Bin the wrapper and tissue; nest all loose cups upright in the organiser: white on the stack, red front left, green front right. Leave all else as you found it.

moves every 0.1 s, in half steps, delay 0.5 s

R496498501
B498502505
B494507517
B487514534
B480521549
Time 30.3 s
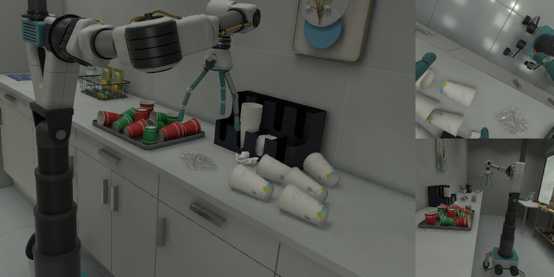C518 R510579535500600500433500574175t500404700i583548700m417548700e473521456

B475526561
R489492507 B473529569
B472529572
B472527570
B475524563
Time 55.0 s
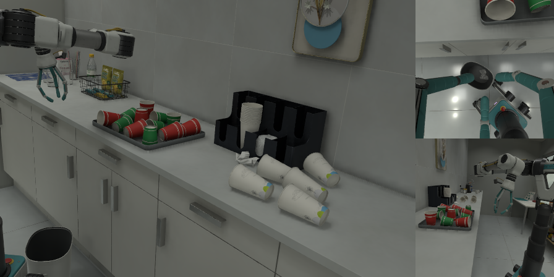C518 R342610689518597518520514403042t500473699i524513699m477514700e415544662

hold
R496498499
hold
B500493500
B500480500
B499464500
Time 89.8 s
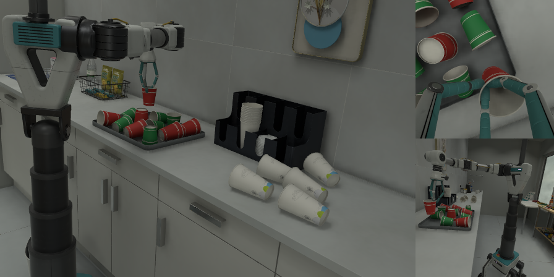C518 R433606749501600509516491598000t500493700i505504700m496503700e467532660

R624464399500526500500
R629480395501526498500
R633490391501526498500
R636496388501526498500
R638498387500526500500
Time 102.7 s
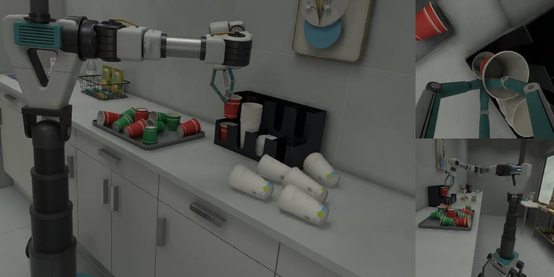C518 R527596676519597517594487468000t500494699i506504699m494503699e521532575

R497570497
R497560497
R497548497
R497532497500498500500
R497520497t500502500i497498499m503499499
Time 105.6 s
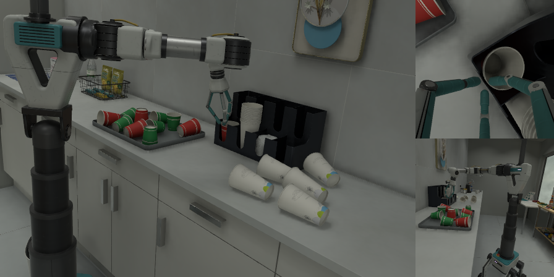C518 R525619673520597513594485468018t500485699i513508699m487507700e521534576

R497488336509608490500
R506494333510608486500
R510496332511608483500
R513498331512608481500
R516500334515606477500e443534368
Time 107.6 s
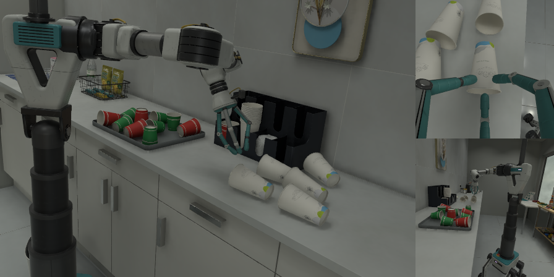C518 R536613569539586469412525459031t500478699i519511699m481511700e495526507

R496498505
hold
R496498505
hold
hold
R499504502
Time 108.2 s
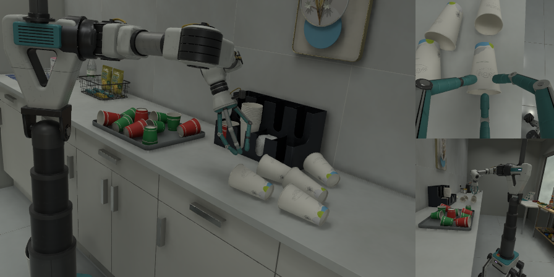C518 R536614569539586468412525460031t500478699i519511699m481511700e495525507

R499514502
R500528500
R501540498500502500500
R502548499e512516514
R502548499e512518514
R506542495e508520509
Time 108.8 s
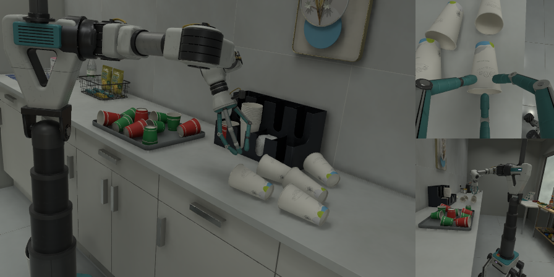C518 R536614570539586468412525460031t500478699i519511699m481511700e496525508

R509532492
R509520490
R509512492
hold
hold
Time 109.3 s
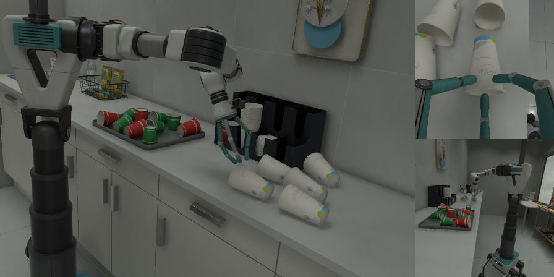C518 R537623569539586468411525461031t500478699i519511699m481511700e497527510

hold
Rt500502500i498499500m503498500
Rt500505500i496498500m505497500
Ri496498500
Rt500505500i496498500m505497500
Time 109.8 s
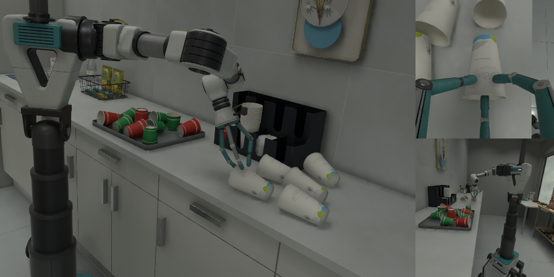C518 R539627567539586468411525461031t500478699i519511699m481511700e497529510

Rt500505500i496498500m505497500
Ri496498500m505497500
Rt500505500i496498500m505497500
Rt500505500i499500500m505497500
Rt500501500i499499500m502499500
Rt500504498i494496498m506496497
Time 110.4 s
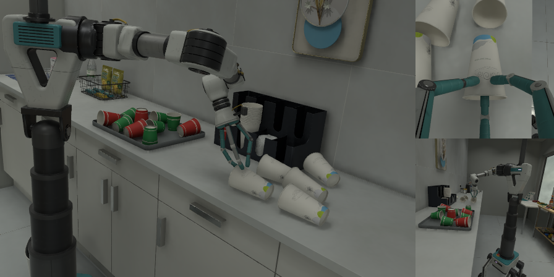C518 R539627567539586468412525461020t500484699i515508699m487508700e497529509

R498496499
R501490498t500503499i494497498
R506482495
R514468489
R520456483
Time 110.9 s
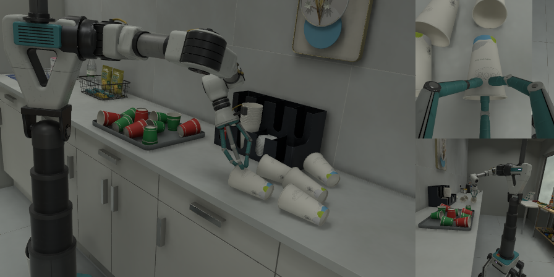C518 R539627567539586468412525461011t500489700i512507700m492505701e497529509

R525450478
R528448475i498500499e477484479
R531448474e477488479
R531448474t500502499e477490479
R525438478t500503499i498500500e482484484
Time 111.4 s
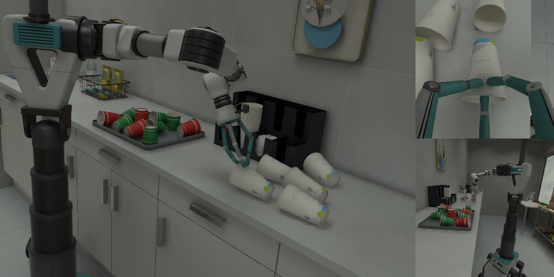C518 R540624566539586468412525461007t500490699i509504699m492504700e496527508

R517430484m503498499e483482487
R511432493i498499500m503497499
R502444499
R500464500
hold
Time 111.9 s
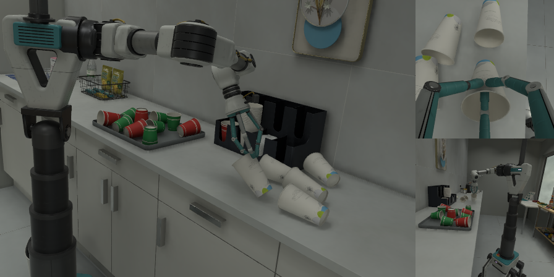C518 R547614561539587468412525461003t500492698i508504698m495503699e491524504

hold
hold
R497496503
hold
R498490508502502499500
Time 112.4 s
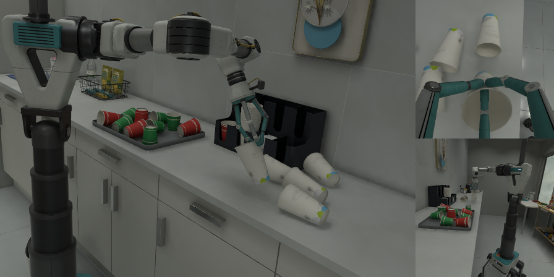C518 R549603559539587468411525461002t500492698i507503698m495503699e488520501

R498476514506506500500
R500452529515514498500
R499422546523524499500m502497499e514514510
R501392565534534498500
R501366580542542500500
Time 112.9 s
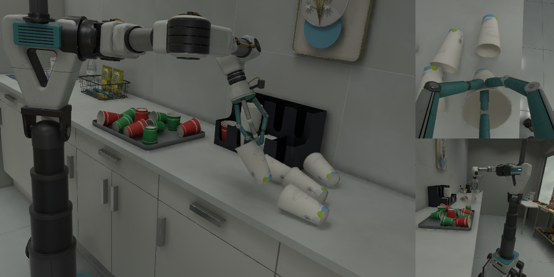C518 R549602559539586468412525461002t500492698i507503698m495503699e488520501

R500354590546548501500e541504539
R501350596547552504500e544478549
R500364606546554505500m504497498e549466560
R502386620545554509500t500503499i497499499m505496498e548442571
R501418638543554511500i496499499e555456581
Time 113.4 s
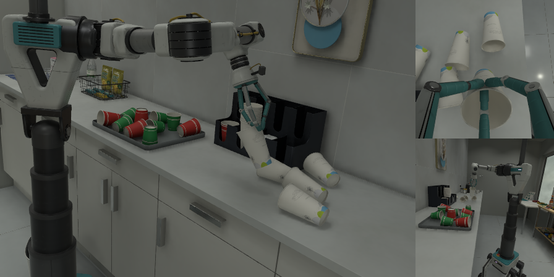C518 R549589567536590476407531478002t500492698i507503698m494502699e489521502

R502448655542554513500e562480592
R502474668542556514500i497499499e568508600
R502488670540554518500e567520605
R502496670538554520500e562526608
R500498667537552522500e555530608
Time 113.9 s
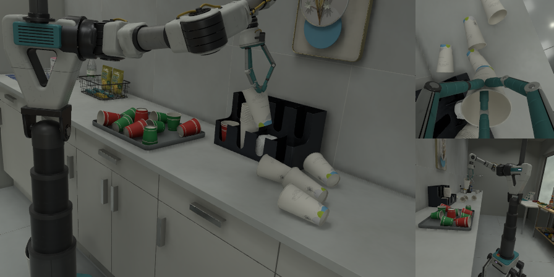C518 R549563589527596495407527523001t500493698i507503698m494502699e497516511

R501498659535550521500e548532606
R500498646531546522500e539532599
R499498621526538518500
R498498589519528514500i499500499m504497498
R498498556512518508500i499500500m503497499
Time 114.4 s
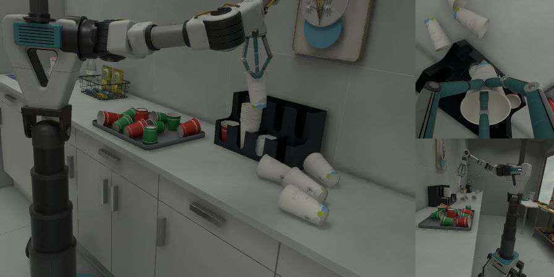C518 R550558624517598514421505561001t500493698i507502698m494502699e510515531

R496496526
Rt500502500
R496496501m504497498
hold
R496496499502500501500
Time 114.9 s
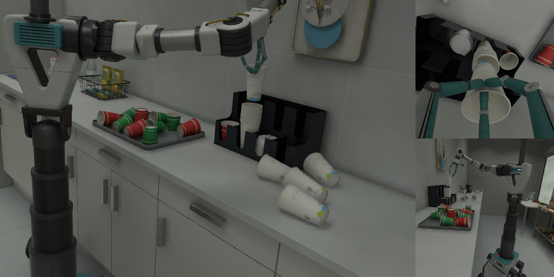C518 R550558651509596528442482580001t500493698i507503698m494502699e518521550

hold
hold
R496504499499500498500
R496512499495498494500
R496528501493498494500
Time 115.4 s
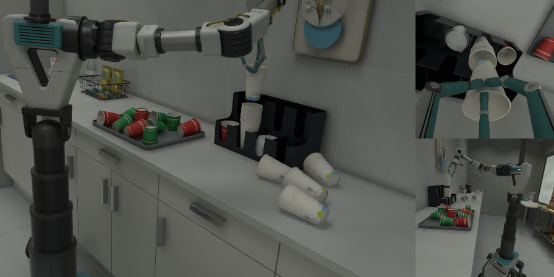C518 R550558654509595530445480581002t500493699i507503699m494502699e518521553

R496544501492498493500
R496564501
R496576499
R497584497
R497588497e498506487
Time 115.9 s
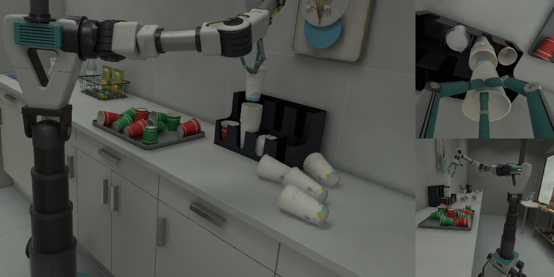C518 R550560654510595529444481581002t500493699i507503699m494502699e518521552

R497586497
R496582499
R496572499
R497558497
R497540497
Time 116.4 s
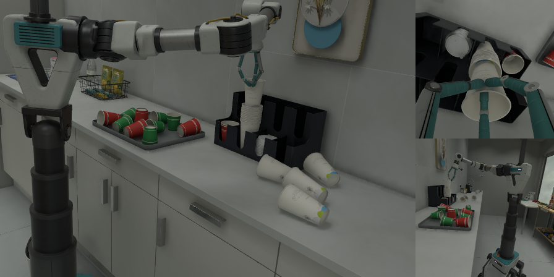C518 R550574654512596526443485581002t500493699i507503699m494502699e518520550

R496524499i499500500m503498499
R496512499t500501500m501499500
Rt500499500i501500500m499500500
R497498497t500498500i501501500m499500500
R495496494t500500499i500500499m501500500
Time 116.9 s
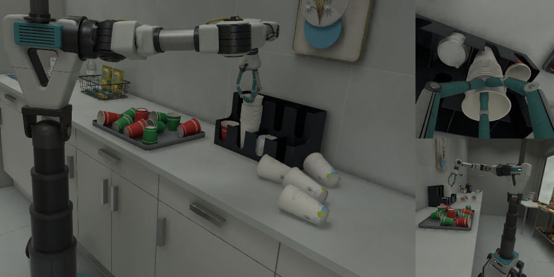C518 R550590654512596526443485581002t500493699i507503699m494502699e517521548

Rt500499500i501500500m500500499
Rt500497500i503502500m497502499
Rt500496500i504503500
Rt500497500i503502500m495503500
hold
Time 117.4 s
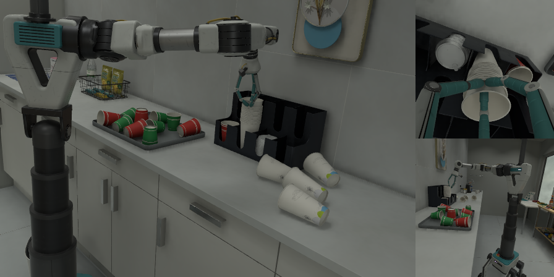C518 R550592654512596526443485581004t500491699i508503699m493503700e517521548

hold
Ri500501501
hold
hold
hold
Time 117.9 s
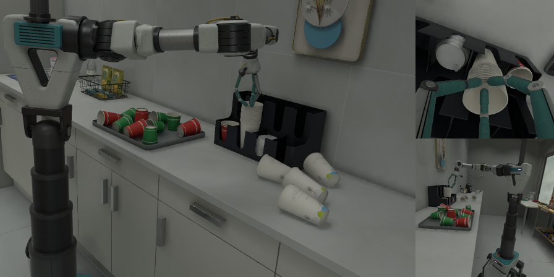C518 R550592653512596526443485581012t500488698i511505698m489505699e517521548

Rt500499501
R497496497i501500500m500501501
Rt500499501i501501500
Rt500499500
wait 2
R499492498
R497484495501498498500
R500476487497494495500
R500470473494488492500t500497500i502501500m498502500
R505468449488476484500t500493500i506504500m494504500e491492474
R508470423482464478500e484486456
R514478398473450471500e476478441
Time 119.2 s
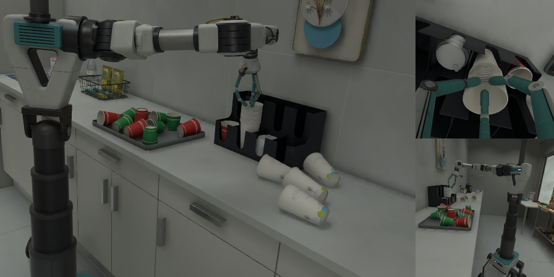C518 R550592653512596526443485581016t500486699i513507699m487507700e517521547

R516488377466442467500e467470428
R517500367460436465500
R517512365456432464500
R517534372451430467500
R515558379447428468500
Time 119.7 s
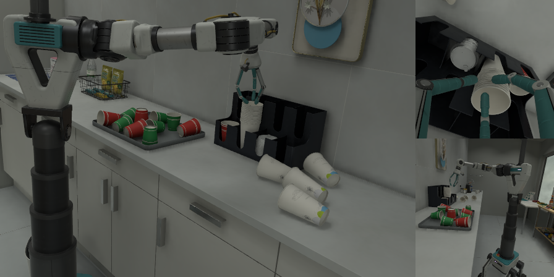C518 R551587644518596522431496573029t500479699i518511700m482511700e515519543

R512586395444428471500e480474482
R510604409443432475500e494480500
R507606427446440480500e507488519
R505598441453450484500e514490529
R502574457464462489500e516500530
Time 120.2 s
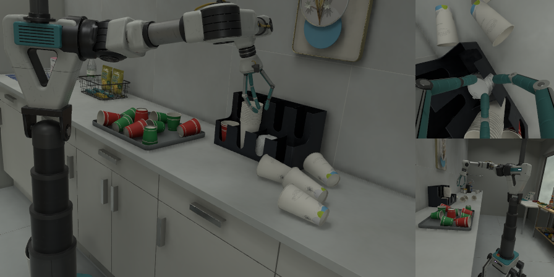C518 R556589617535593506410532530030t500479699i519511700m482511700e507511528

R502552471473474492500e515500525
R499528483485486495500
R498512493
hold
hold
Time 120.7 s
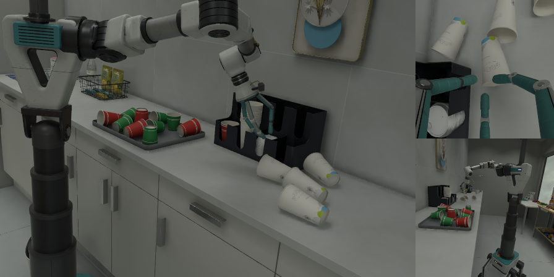C518 R560609599550586491415547475030t500479699i519511700m482511700e505506526

hold
R498504499
R498514499
R500528500
R502538501500498500500
R502546499
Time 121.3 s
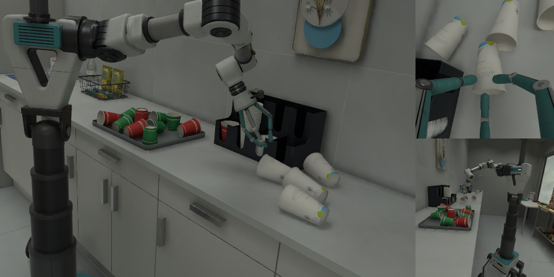C518 R561614596553584488419546464030t500479699i519511700m482511700e507506529

R502548499
R506542495
R510532495
R511520493
R509510492
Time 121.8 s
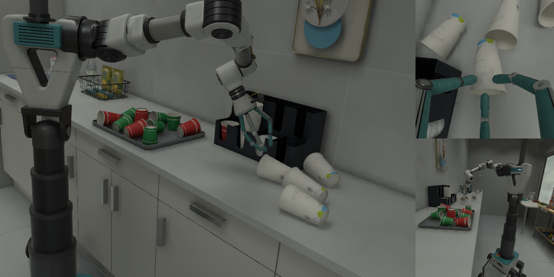C518 R561619596553584488419546463030t500479699i519511700m482511700e508507531

hold
hold
hold
R498498499t500502500i498498500m503498500
Rt500505500i496497500m505497500
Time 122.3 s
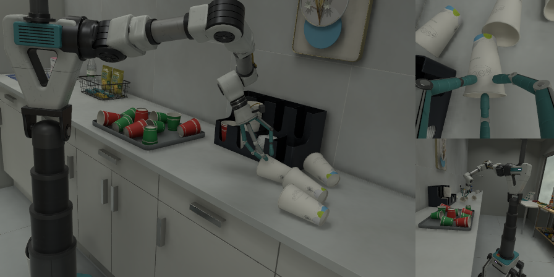C518 R563627595553584488419546463030t500479699i519511700m482511700e510509534

Ri496497500m505497500
Rt500505500i496498500m505497500
Rt500505500i496498500m505497500
Rt500505500i496498500m505497500
Rt500505500i496498500m505497500
Rt500505500i496498500m505497500
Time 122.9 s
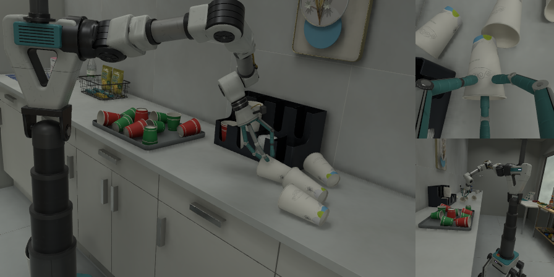C518 R564627594553584488419546463025t500481699i517509700m484509700e510509534

Rt500502499i497499499m503498498
Rt500505498i493496497m508495496
R498498499
R501490498t500503499i496498498m506496497
R504482493i496499499
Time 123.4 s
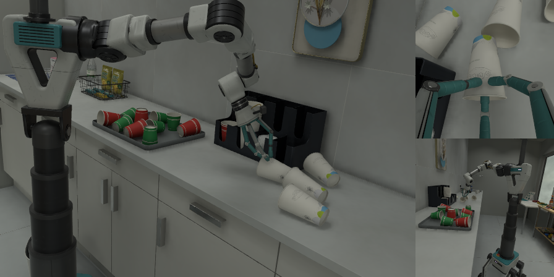C518 R564627594553584488419546463010t500489700i511506700m491505700e510509534

R512468487t500502499
R518458480
R523452478e481486471
R527450473
R529450471
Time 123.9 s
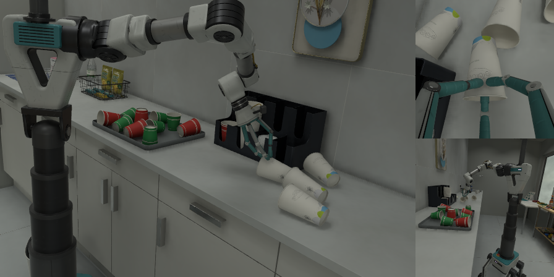C518 R564627594554584488419546463007t500491699i509504698m491505700e510509534

R531448472m504498499
R525438478
R519430485t500502500
R509432490i498499499
R503444497
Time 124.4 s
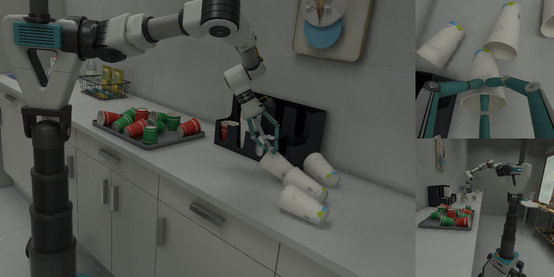C518 R569618590553584488419546463003t500492698i507503698m494503698e506506529

R498464499
Rm503498499
hold
hold
hold
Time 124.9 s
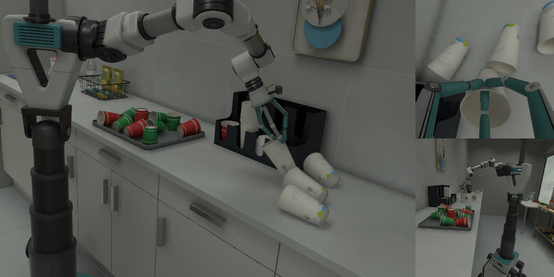C518 R573606586553584489419546463002t500492698i507503698m495503699e501500524

hold
Ri499500500
hold
R499498504
Ri498500500
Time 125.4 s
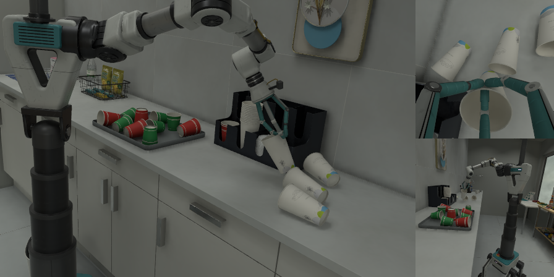C518 R573603586553584489419546463002t500492698i507503698m495503699e500499523

hold
Rm503497499
hold
hold
R494482505504504501500e503512497
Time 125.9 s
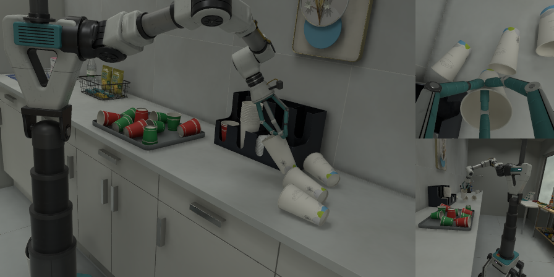C518 R573603586553584489419546463002t500492698i507503698m495503699e500499523

R493464510508508500500
R490432520516516503500
R488404528524524505500
R486372540531532509500
R484352547536538511500e489496488
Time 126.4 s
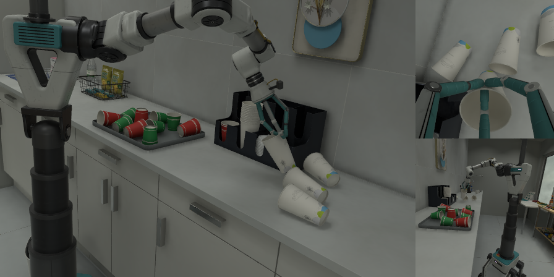C518 R574603586553584488419546463002t500492699i507503698m495503699e500499523

R483340551538542513500e495496496
R480336553538544513500e502494507
R480338554537544515500t500502499i498500499
R478346560537544515500t500504499i496499499m505496498
R474366574537544517500m506496498
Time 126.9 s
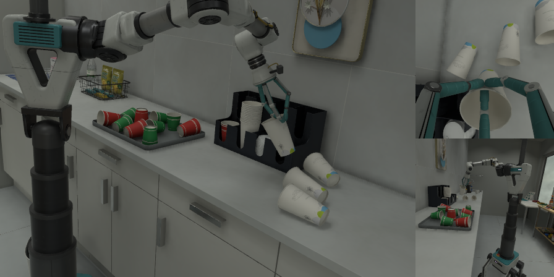C518 R572587591549587493414547482002t500492699i507503698m495503699e497498520

R469392591535546517500
R459428615532546518500
R454458634532546520500
R449484650531546522500
R446502653531548524500e552516599
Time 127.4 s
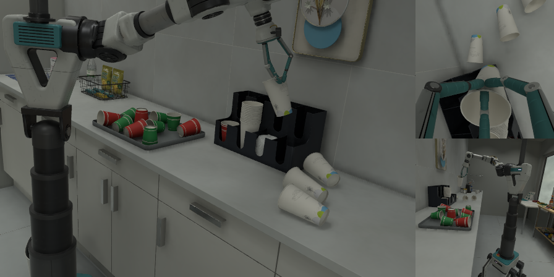C518 R567555603539592504410538522000t500493698i506503698m495503699e496495520

R449526643529548523500
R455548629529546523500
R465572598523538521500
R473588569520532518500
R482596540513522512500t500502499i498500499m504497498
